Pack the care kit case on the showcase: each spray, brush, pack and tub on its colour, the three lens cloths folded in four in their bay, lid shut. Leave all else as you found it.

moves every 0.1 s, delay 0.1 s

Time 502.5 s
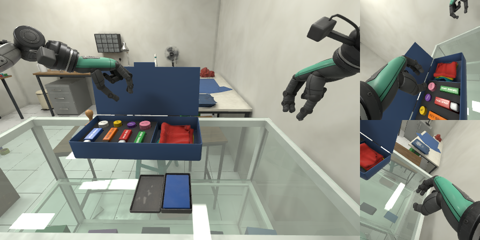C528 R572542345491600499500501600030t515524624i523569626m506569625r490540566l478539559e623526257 L456538372531592525428540444030t515476624i524431626m506431625r490460566l478461560e393535277 E500523

L503481511502485498500
L503481510502485499500
L503482510501484499500
L504481510501484499500
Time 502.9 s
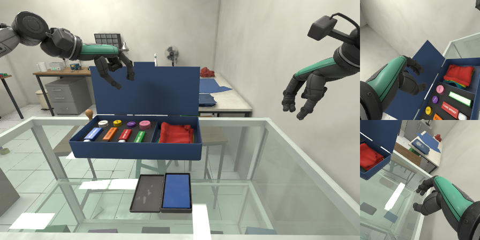C528 R572542345491600499500501600030t515524624i523569626m506569625r490540566l478539559e623526257 L457529378526590534445543428030t515476624i524430626m506431625r490460566l478461560e394530277 E500523

L504482511501485499500
L504482512501485499500
L504484514501485499500
L506486516501485499500
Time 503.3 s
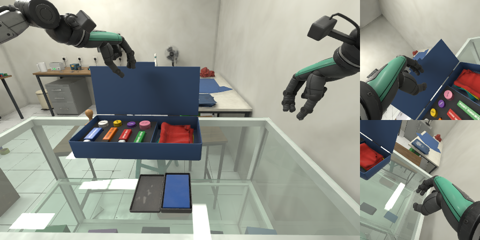C528 R572542345491600499500501600030t515524624i523569626m506569625r490540566l478539559e623526256 L458523383520590539460544420030t515476624i524430626m506431625r490460566l478461560e398524279 E500523

L507489519501485500500
L509492521501484500500
L510494522501484500500
L510494523500485500500e527485512
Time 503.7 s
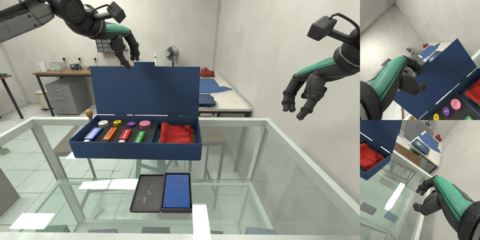C528 R572542345491600499500501600030t515524624i523569626m506569625r490540566l478539559e623526256 L462519393510589544481545413030t515476624i524430626m506431625r490460566l478461560e406519285 E500523

L509494524500485500500
L509494524501485501500
L508497526501488501500
L506498529500491500500
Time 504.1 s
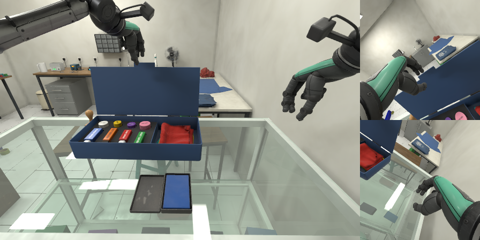C528 R572542345491600499500501600030t515524624i523569626m506569625r490540566l478539559e623526257 L464517402502589545496545411030t515476624i524430626m506431625r490460566l478461560e420515291 E500523

L503501528500495500500
L501503524
L500503518
L499502513
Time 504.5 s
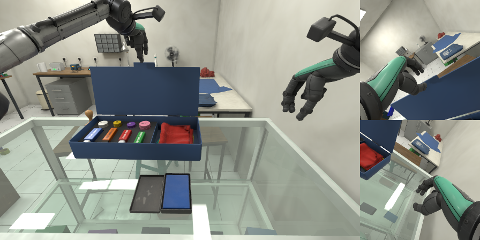C528 R572542345491600499500501600030t515524624i523569626m506569625r490540566l478539559e623526256 L465518413500589545500545411030t515476624i524430626m506431625r490460566l478461560e435515295 E500523

hold
L500500502
hold
hold
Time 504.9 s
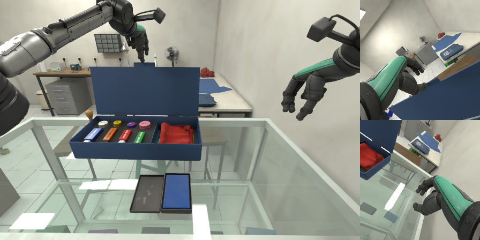C528 R572542345491600499500501600030t515524624i523569626m506569625r490540566l478539559e623526257 L465519414499589545500545411030t515476624i524430626m506431625r490460566l478461560e438516295 E500523

hold
L500502499
L500505498
L500509497
L500511496
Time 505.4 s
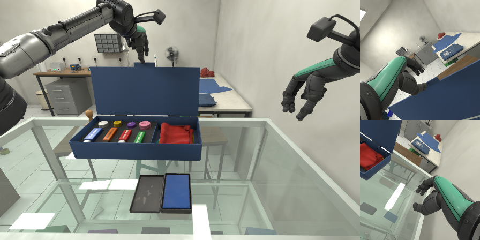C528 R572542345491600499500501600030t515524624i523569626m506569625r490540566l478539559e623526256 L465520414500589545500545411030t515476624i524430626m506431625r490460566l478461560e435516295 E500523

L499514496
L499516495
L500515493e483503497
L500513490501500499500e480501496
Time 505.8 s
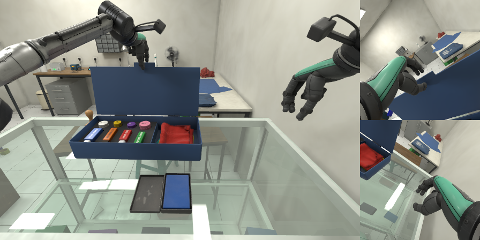C528 R572542345491600499500501600030t515524624i523569626m506569625r490540566l478539559e623526256 L465526412499589545500545411030t515476624i524430626m506431625r490460566l478461560e428519295 E500523

L500506487502500499500
L499501483502500500500
L499498482502500500500
L500498482502500500500
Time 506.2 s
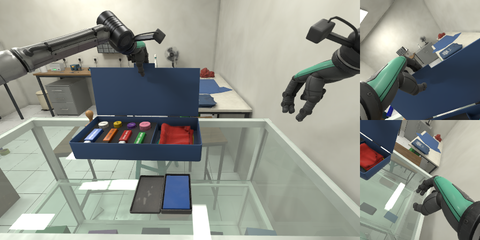C528 R572543346491600499500501600030t515524624i523569626m506569625r490540566l478539559e623526256 L465529406500588548501548412030t515476624i524430626m506431625r490460566l478461560e419519292 E500523

L500499482502500500500
L500500482502500500500
L500501482502500500500
L500501482502500500500
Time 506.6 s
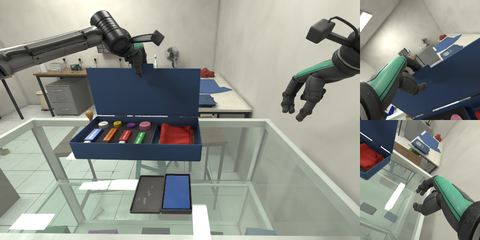C528 R572543346491600499500501600030t515524624i523569626m506569625r490540566l478539559e623526256 L465529399500586551501551414030t515476624i524430626m506430625r490460566l478461560e412520288 E500523

L500502482502500500500e486499491
L500503483502500500500e487498491
L499503484
L500502486501500500500
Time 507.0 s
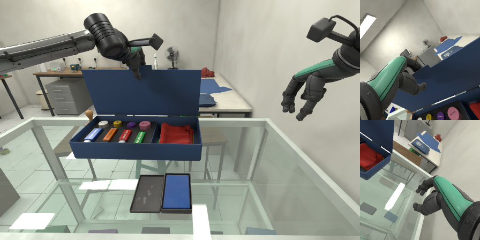C528 R572542345491600499500501600030t515524624i523569626m506569625r490540566l478539559e623526256 L465529392500584554501554416030t515476624i524430626m506430625r490460566l478461560e406519284 E500523

L500503489501500500500
L500502493
L500501497
L500500499500500500500
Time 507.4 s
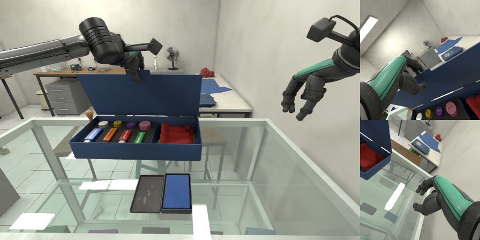C528 R572542345491600499500501600030t515524624i523569626m506569625r490540566l478539559e623526257 L465530388500583555501555417031t515476624i524430626m506430625r490460566l478461560e404520283 E500523

hold
hold
L500501498t500499500
L500502495501500500500
L500503492
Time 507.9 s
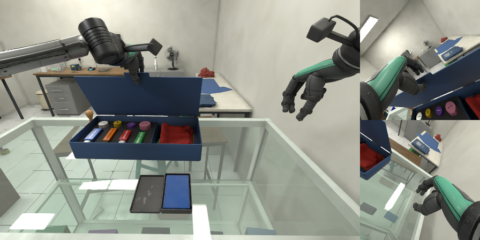C528 R572542345491600499500501600030t515524624i523569626m506569625r490540566l478539559e623526256 L465531387500583556501556417030t515476625i524430626m506430625r490460566l478461560e403521283 E500523

L500504490501500500500
L499505488502500500500
L499506485502500500500
L500508483502500500500
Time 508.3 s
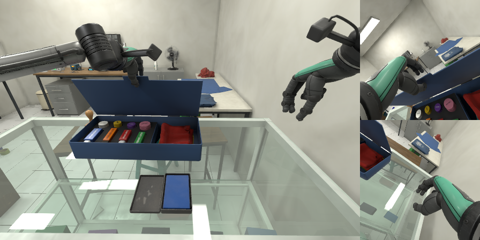C528 R572542345491600499500501600030t515524624i523569626m506569625r490540566l478539559e623526256 L465532382500582557501557418031t515476625i524430626m506430625r490460566l478461560e399522280 E500523

L500509482503500500500
L500511483503500500500
L500512483503500500500e491503492
L500512484503500500500
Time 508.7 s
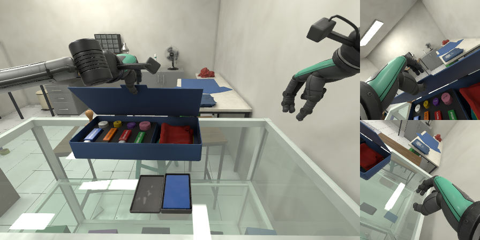C528 R572542345491600499500501600030t515524624i523569626m506569625r490540566l478539559e623526257 L465537375500579561501561421031t515476625i524430626m506430625r490460566l478461560e395525277 E500523

L500512484504500500500
L500514484504500500500
L499515485504500500500t501498499
L500516486504500500500
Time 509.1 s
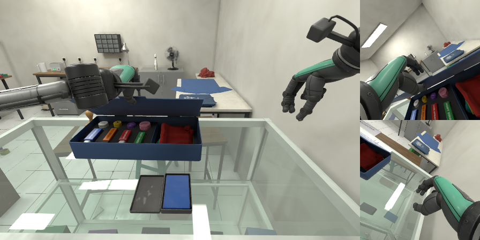C528 R572542345491600499500501600030t515524624i523569626m506569625r490540566l478539559e623526256 L465542369500576566501566424031t515476625i524430626m506430625r490460566l478461560e391528274 E500523

L500515487505500500500
L500516487505500500500
L500517488505500500500
L500518489505500500500
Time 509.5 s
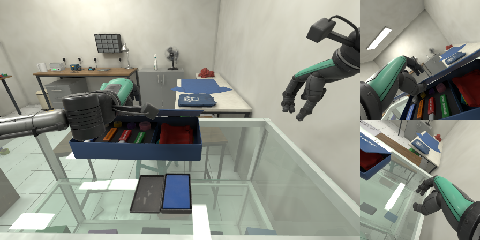C528 R572542345491600499500501600030t515524624i523569626m506569625r490540566l478539559e623526256 L465549363500571571501571429030t515476624i524430626m506430625r490460566l478461560e389533272 E500523

L500518490505500500500
L500518491505500500500t500498500e498507498
L500518491505500500500
L500519492505500500500
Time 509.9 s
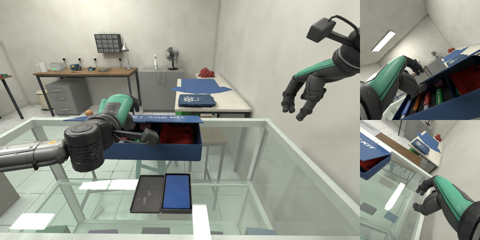C528 R572542345491600499500501600030t515524624i523569626m506569625r490540566l478539559e623526256 L465556359500565576501576435030t515476624i524430626m506430625r490460566l478461560e388537271 E500523

L500520493504500500500
L499519494504499500500
L500520494t499499500
L500519494500500500500
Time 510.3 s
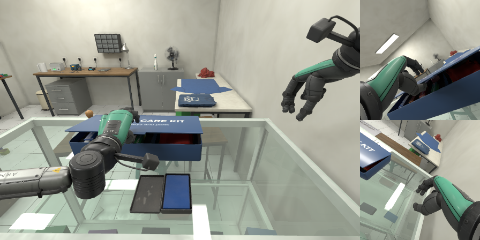C528 R572542345491600499500501600030t515524624i523569626m506569625r490540566l478539559e623526256 L465565356499560580501580440030t515475624i524430626m506430625r490460566l478461560e388542271 E500523

L500517494497500500500
L500513495495500500500e500500500
L500510497494500501500e499497500
L500506498495500501500t500502501e500498500
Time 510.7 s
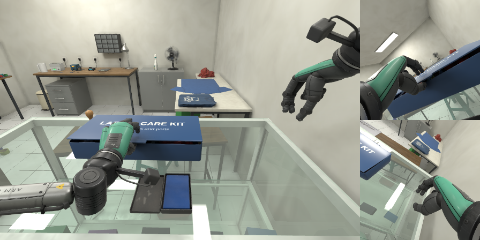C528 R572542345491600499500501600030t515524624i523569626m506569625r490540566l478539559e623526257 L465572354499564577501577436029t515474624i524430626m506430625r490460566l478461560e388542271 E500523

L500504499496500500500e500498500
L500503499497500499500t500501500
L500501499498500500500
L500500499
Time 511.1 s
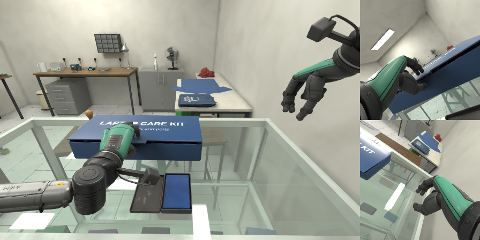C528 R572542345491600499500501600030t515524624i523569626m506569625r490540566l478539559e623526257 L465573353499568574501574432030t514476625i524430626m506430625r490460566l478461560e387542271 E500523

hold
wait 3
L500501500
L500502500
L500502500
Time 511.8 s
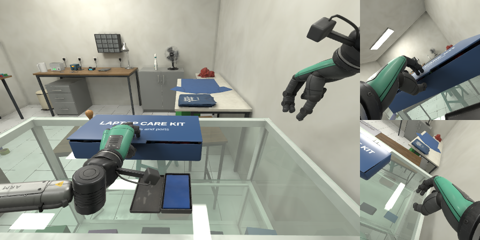C528 R572542345491600499500501600030t515524624i523569626m506569625r490540566l478539559e623526257 L465574353499568574501574432030t515476624i524430626m506430625r490460566l478461560e388542271 E500523

L500503500
L500504500
L500504501
L500505501i499501499m500502500
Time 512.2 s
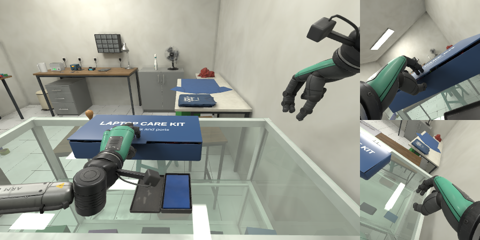C528 R572542345491600499500500600030t515524624i523569626m506569625r490540566l478539559e623526257 L465574353499567574501574433031t515476624i524430626m506429625r490460566l478461560e388542271 E500523

L500505501i499502499
L499506501
L499507501m500503500
Li500502500m500504499
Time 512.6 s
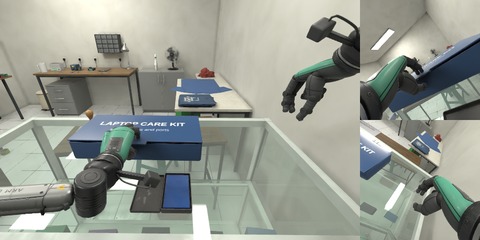C528 R572542345491600499500500600030t515524624i523569626m506569625r490540566l478539559e623526257 L465575353499567574500574433031t515476624i523430625m507429626r490460566l478461560e387543271 E500523

L500506502
hold
Li500502500m499504500
hold
Lm499505500
hold
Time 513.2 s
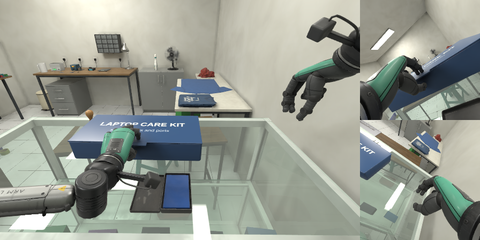C528 R572542345491600499500500600030t515524624i523569626m506569625r490540566l478539559e623526257 L465576354499567574500574433030t515476624i523431625m506430626r490460566l478461560e388543271 E500523

L499504501m500505499
hold
Li501501500
L499504501498500500500m500505499
L499502500
L499500499498500500500
L500497496498500500500
L500495493i499501499
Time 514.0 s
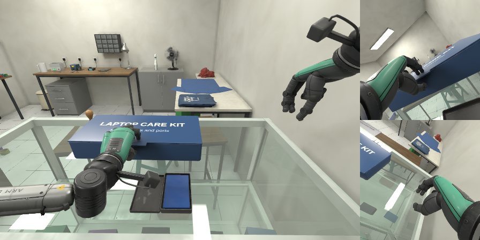C528 R572542345491600499500501600030t515524624i523569626m506569625r490540566l478539559e623526257 L465575353499568573500573432030t515476624i524431626m506430626r490460566l478461560e387543271 E500523

L500493490m500504499
L500492488i499499500m500500499
L500492489m500497500
L500493491m500496501
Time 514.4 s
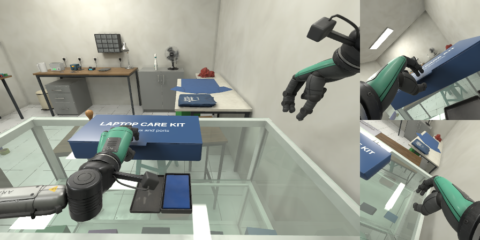C528 R572542345491600499500501600030t515524624i523569626m506569625r490540566l478539559e623526257 L465573349499569573500573431028t515476624i523431625m506434624r490460566l478461560e386542269 E500523

L500494494
L500496495
hold
L500499499
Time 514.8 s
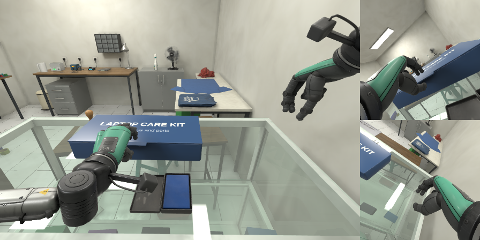C528 R572542345491600499500501600030t515524624i523569626m506569625r490540566l478539559e623526256 L465571346499569573501573431030t515476624i523431625m506431625r490460566l478461560e385542268 E500523

hold
hold
hold
Rt500495500i500506500m500506500 L500496498499500500500t500506500i500495500m500494500
Rt500489500i500512500m500512500 L499493496498500500500t500511500i500489500m500489500
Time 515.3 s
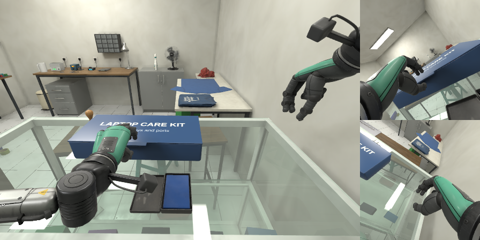C528 R572542345491600499500501600032t515523624i523570626m506570625r490540566l478539559e623526256 L465570346499569572500572431032t514477624i523430625m506430625r490460566l478461560e385541268 E500523

Rt500484500i500516500m500516500 L498488493496500500500t501516500i500484500m500484500e497490495
Rt500482500i500517500m500517500 L497485491495500500500t501517500i500483500m500483500
Rt500482500i500517500m500517500 L496481489494500500500t500518500i500483500m500483500
Rt500482499i500514500m500517500 L493479488492501499500t500516500i500483500m500483500
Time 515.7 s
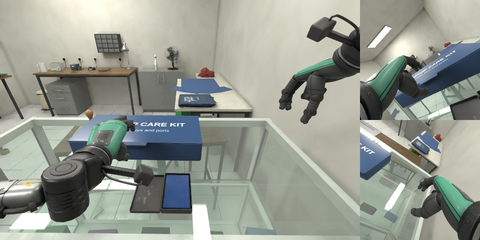C528 R572542345491600499500501600079t515500625i523594626m506594625r490540566l478539559e623526256 L464563342500575566501566425079t515500625i523406626m506406626r490460566l478461560e383537265 E500523

Rt500485498i500512499m500515500 L487479490490501498500t500516499m500485500
L481480491490502497500i500494499
Ri500505499 L476482491490502497500i500496499
Ri500503499 L474483492489502497500
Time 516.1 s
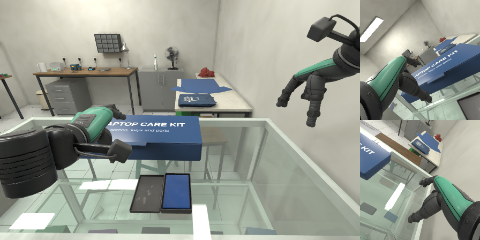C528 R572542345491600499500501600096t515488623i524604625m506606625r490540566l478539559e623526256 L457556338504583556501556417096t515512623i523398626m506394626r490460566l478461560e378535253 E500523

L475484493489502496500
L475484494489502496500
L475484493490502496500
L475484493490502496500
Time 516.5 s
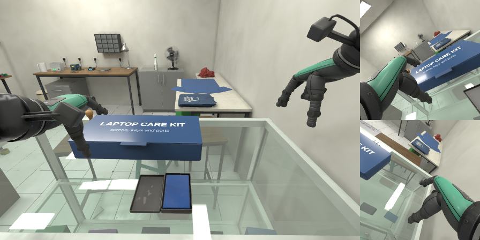C528 R572542345491600499500501600096t515488623i523604625m506606625r490540566l478539559e623526256 L447549334510590543502543410096t515512623i523395625m506394626r490460566l478461560e375535241 E500523

L477486494490502497500
L480487495491502497500
L483489495492501497500
L486491496493501498500
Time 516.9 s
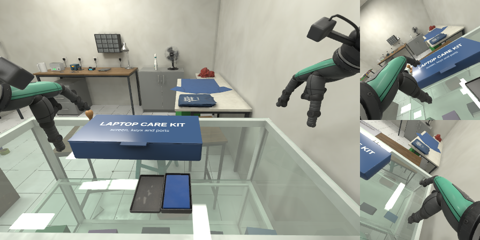C528 R572542345491600499500501600096t515488623i523604625m506606625r490540566l478539559e623526257 L438544331516594530501531405096t515512623i523395625m506394626r490460566l478461560e374536237 E500523

L490493497495501499500
L493495498497501499500
L496498499
hold
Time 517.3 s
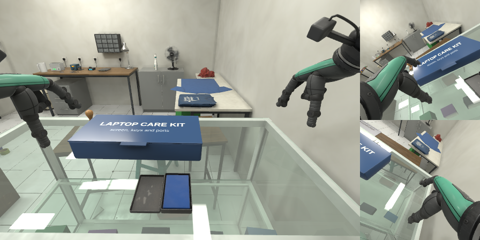C528 R572542345491600499500501600096t515488623i523604625m506606625r490540566l478539559e623526257 L435542330517595525500526403096t515512623i523395625m506394626r490460566l478461560e374536236 E500523

hold
hold
hold
hold
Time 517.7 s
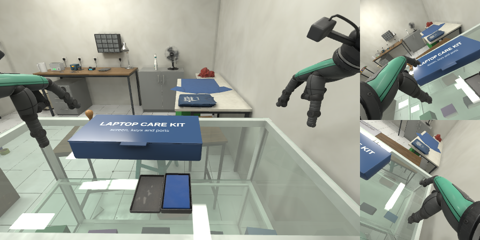C528 R572542345491600499500501600096t515488623i523604625m506606625r490540566l478539559e623526256 L435542330517595525500526403096t515512623i523395625m506394626r490460566l478461560e374536236 E500523

hold
hold
hold
